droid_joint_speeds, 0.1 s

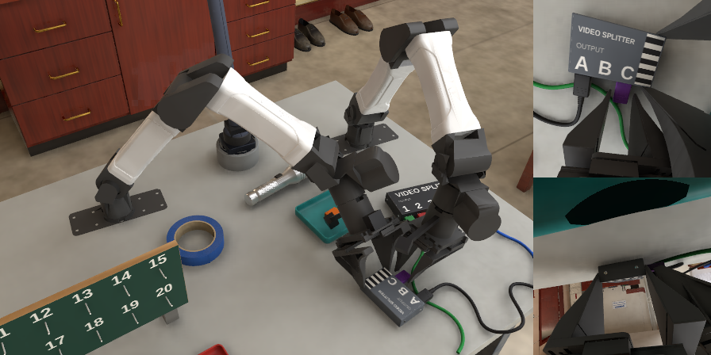R joints 53 38 86 15 121 31, 438 92 21, 75 13 -65, -18 98 0, 60. L joints 11 28 95 51 78 113, 460 149 25, 5 -23 -97, -98 -21 0, 30. Camera 891 -326 791, -68 30 -67, 41 91 0

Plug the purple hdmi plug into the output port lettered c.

[0.00, 0.00, 0.00, 0.00, 0.00, 0.00, 0.34, -0.04, -0.24, -0.21, 0.47, 0.00, -0.02, 0.61]
